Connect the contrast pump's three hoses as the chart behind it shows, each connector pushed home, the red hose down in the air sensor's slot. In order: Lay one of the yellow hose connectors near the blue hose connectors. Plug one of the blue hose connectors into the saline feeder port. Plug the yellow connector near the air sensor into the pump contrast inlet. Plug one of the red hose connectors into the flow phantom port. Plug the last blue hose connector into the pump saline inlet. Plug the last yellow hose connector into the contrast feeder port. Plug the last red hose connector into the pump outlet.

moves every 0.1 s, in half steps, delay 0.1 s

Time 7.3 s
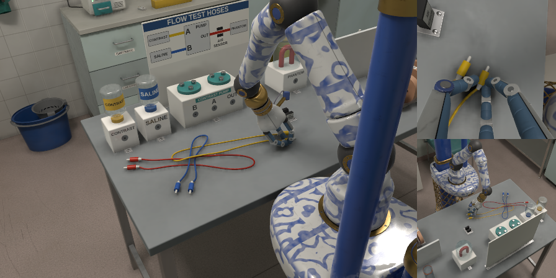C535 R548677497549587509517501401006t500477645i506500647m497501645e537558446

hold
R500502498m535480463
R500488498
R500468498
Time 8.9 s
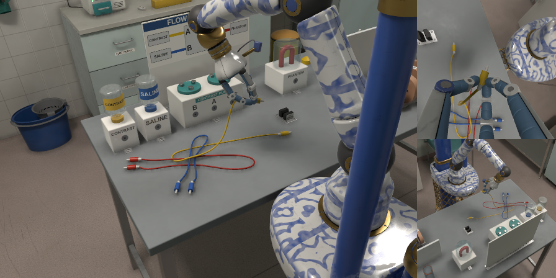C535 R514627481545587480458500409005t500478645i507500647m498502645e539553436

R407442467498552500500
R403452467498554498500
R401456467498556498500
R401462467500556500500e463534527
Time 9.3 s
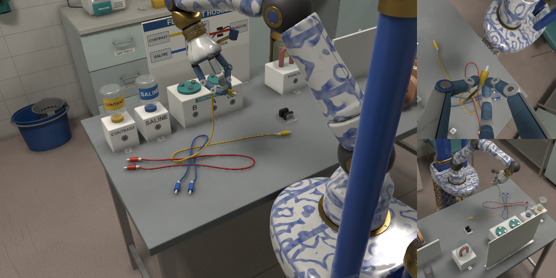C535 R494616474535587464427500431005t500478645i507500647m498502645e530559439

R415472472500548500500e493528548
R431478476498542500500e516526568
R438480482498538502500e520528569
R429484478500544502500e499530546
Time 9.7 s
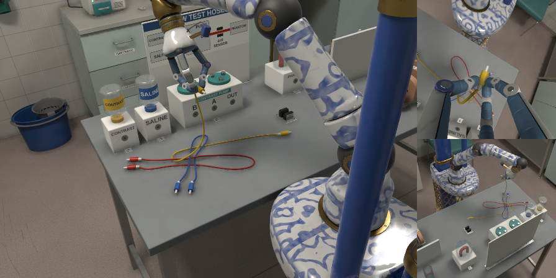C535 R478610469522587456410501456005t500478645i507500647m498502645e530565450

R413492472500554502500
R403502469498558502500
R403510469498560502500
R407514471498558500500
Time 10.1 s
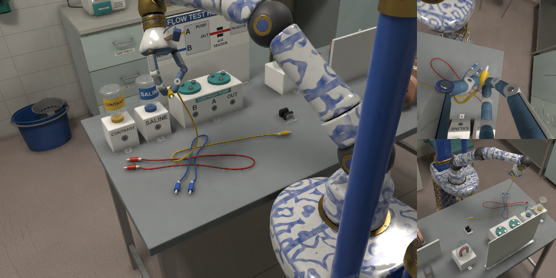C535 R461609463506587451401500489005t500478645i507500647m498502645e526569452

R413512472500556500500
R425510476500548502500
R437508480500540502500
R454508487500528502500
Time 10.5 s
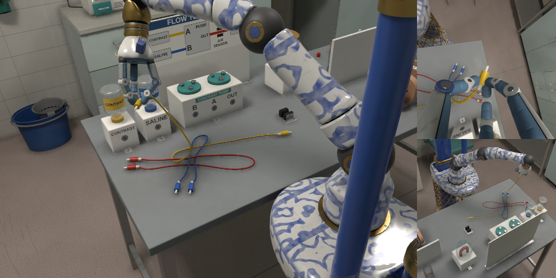C535 R442612457487587452404501528005t500478645i507500647m498502645e521571449

R468506491500520502500
R484502496i460481459
R494500498t500523488i465483469m529483473
R498500500500502500500t500520490i468485473m526485477
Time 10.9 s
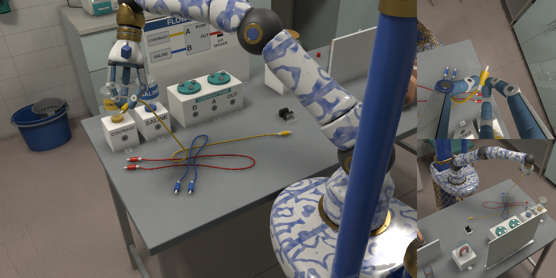C535 R438613456482586453407500536005t500478645i507500647m497502645e520571448

R500500500
Rt500521490
hold
R500508492500498500500
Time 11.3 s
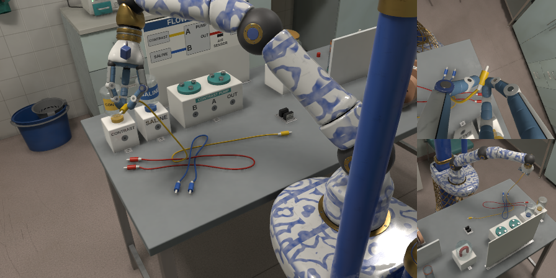C535 R438613456482586453407500537006t500477645i507500647m497502645e520571448

R499520480500496500500
R495538464502494500500
R493554448502490500500
R500566436500482500500t500522489i467484472m527484475
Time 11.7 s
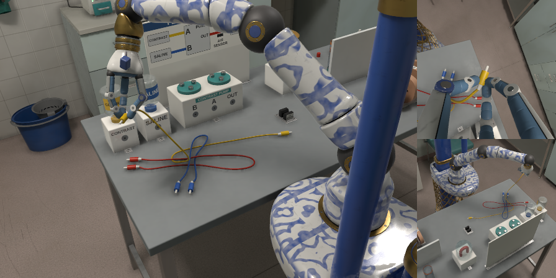C535 R437620449484587453405500532006t500477645i507500647m497502645e521569446

R508570430500474500500t500525487i464483467m530482471
R520566431500464500500t500528484i461481461m533481465
R528562429500454500500t500530482i460480458m535480462
R536560433500448500500
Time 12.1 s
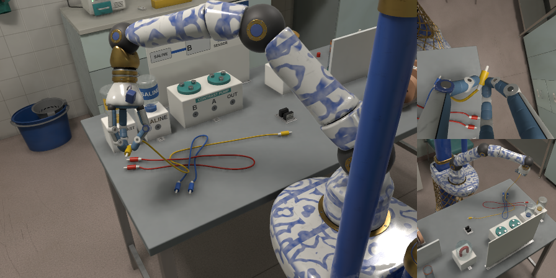C535 R440635434496587450400500508005t500478645i507500647m498502645e520568443

R544562435500442500500t500529483m534480463
R552560445500436500500
R559556458500430500500
R563554464500426500500
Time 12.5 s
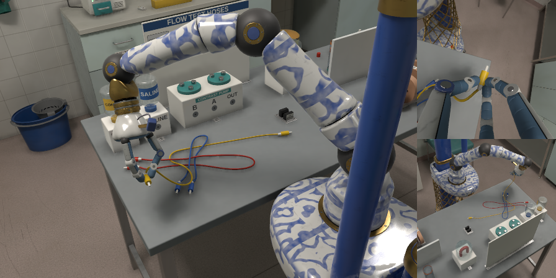C535 R451647423518587454407500463005t500478645i507500647m498502645e517570441

R567554466500424498500
R567552482500424498500
R566552498500424500500
R568550514500426500500
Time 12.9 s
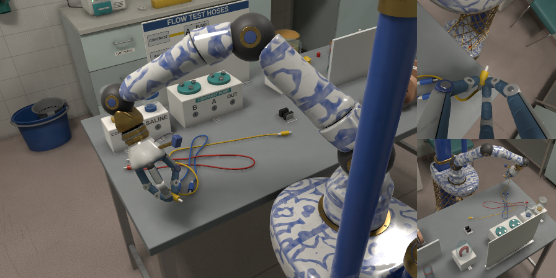C535 R466659419540587470441500419005t500478645i507500647m498502645e515571439

R567550522500426500500
R561546528500432500500
R553542529502440500500
R541536531502450500500
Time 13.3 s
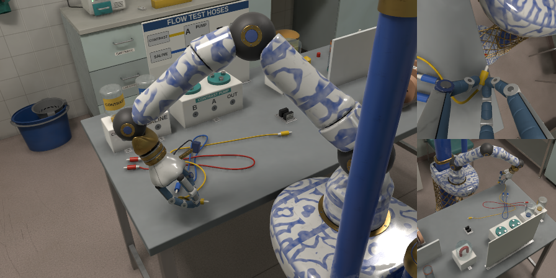C535 R479669425549587493486500401005t500478645i507500647m498502645e516570439

R529530531500460500500
R517526522500476500500
R508524512502488500500
R502518504t500526486i462482464m531481468
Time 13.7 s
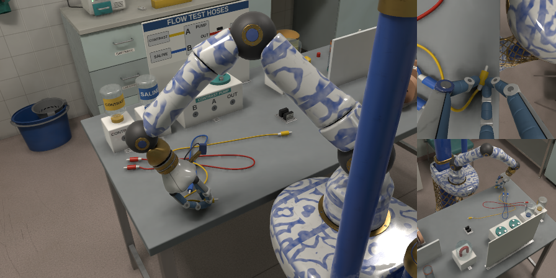C535 R484675430550587503506500400005t500478645i507500647m498502645e515571440

Rt500520490i468485473m526485477
hold
hold
Rt500496499i491498494m502498498
Rt500482499i500504499m495502501
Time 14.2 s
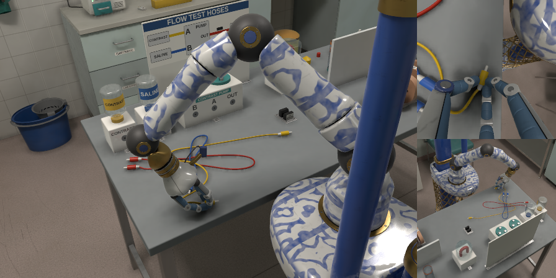C535 R484676430550587504507501400006t500477645i507500648m498502645e515571440

Rt500484498
Rt500486500
Rt500499502m500501500
Rt500505503
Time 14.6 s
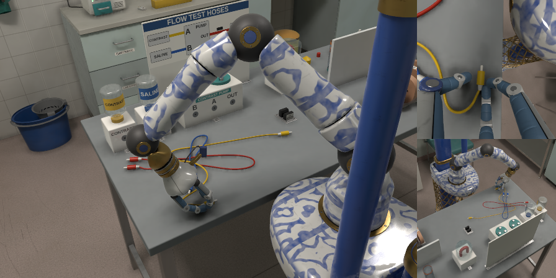C535 R484676430550587504507501400022t500460644i507504647m492504647e515571440

hold
Rt500504501
hold
hold
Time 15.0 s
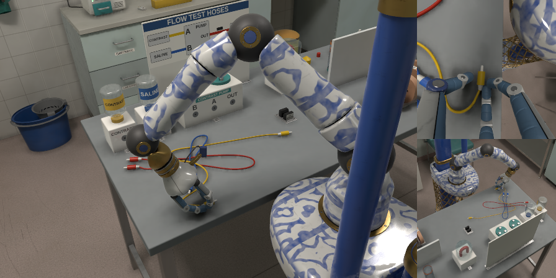C535 R484676430550587504507501400018t500466647i508504647m493504647e515571440

hold
R502500500500494500500
R502502498500486500500
R502504496500476500500
R502506496500472500500
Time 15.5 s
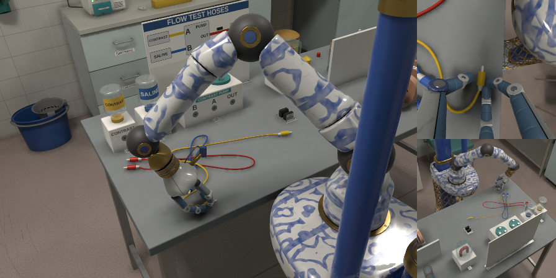C535 R484677430549587507513501401018t500466647i508504647m493504647e515571439

R502504496500476500500
R502504498500484500500
R500502498500492500500m499501501
R500502500m498502502
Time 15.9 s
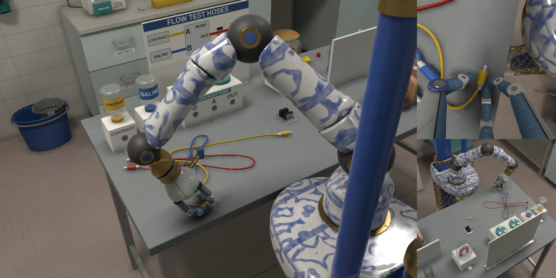C535 R484677429548587514528501404017t500466647i508504647m494503646e514571437

Rm497502503
Rm496503504
Rt500503500i497498500m501499501
R502504500t500506500i495498500m502499501
R502506500i495498499m501499500
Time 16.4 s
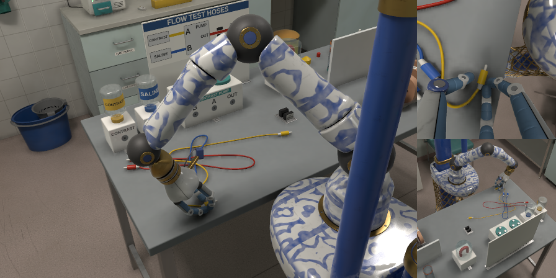C535 R484677429548587515529501404015t500468647i509504648m496503647e514571437

R502506500t500506500
R502508500t500506500
R502510500t500506500
Rt500506500
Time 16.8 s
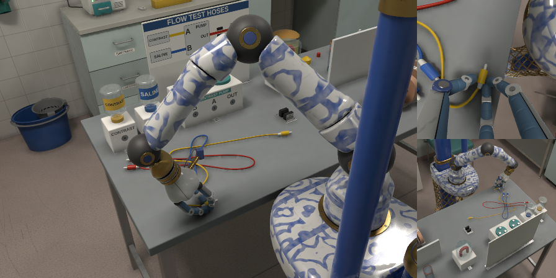C535 R484677429547587516529501404011t500473647i509503649m496502646e514571437

R502512500t500506499
Rt500507499
hold
Rt500508497i488494493m507495495
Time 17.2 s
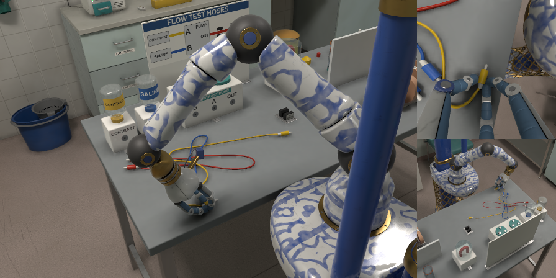C535 R484677430547587516529502404009t500475647i509503649m496502646e514571437

Rt500520490i473486479m522487482
Rt500531482i462480463m533481466
R502506498t500532481i460480459m535480462
R502490498
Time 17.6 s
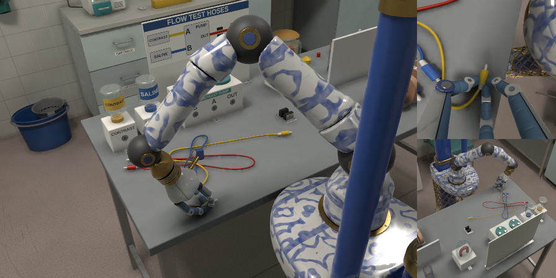C535 R484678430547587516529502404005t500479645i507501647m497501645e514571437

R500470498
R492442498498508500500t500528484i463481464m533482467
R482420496498516500500t500522488i468484472m527484475
R472408493500528498500t500515492m528488476
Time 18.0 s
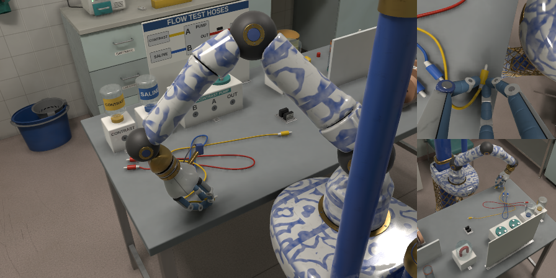C535 R483669429548587513525501403000t500488641i506497646m497497644e518567436

R460406493500540498500t500516491i465487469m531486472
R444416496500554500500t500492505i496504501m500504503
R430430500500566500500t500495505i497505501
R420446504500574500500t500497504
